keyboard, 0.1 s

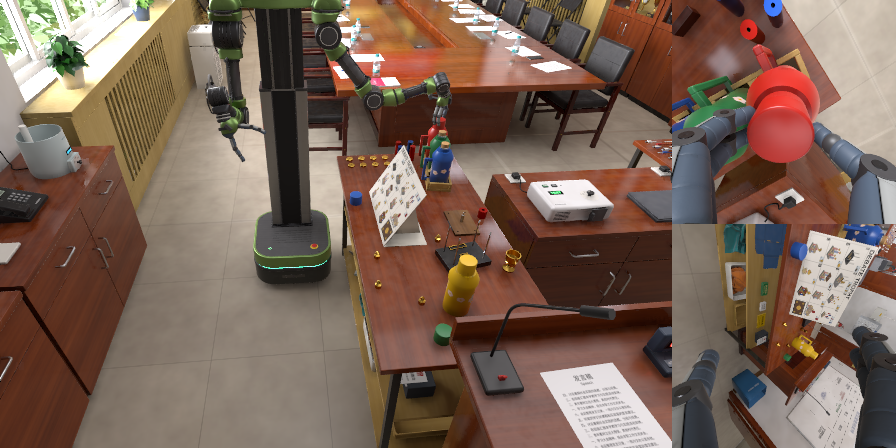R -345 859 1617, 78 60 -19, 63 -70 34, 126, tips 0 -75 146, 12 74 147, -12 74 147. L 568 971 2123, 0 100 -2, 61 2 79, 51, tips 0 33 144, 12 -35 146, -12 -36 146. Base. Camera 1217, 1 62 78, 100 -1 0

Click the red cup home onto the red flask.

L> f2 x15 thumb 0 15 7 index 0 -13 4 middle 0 -13 4
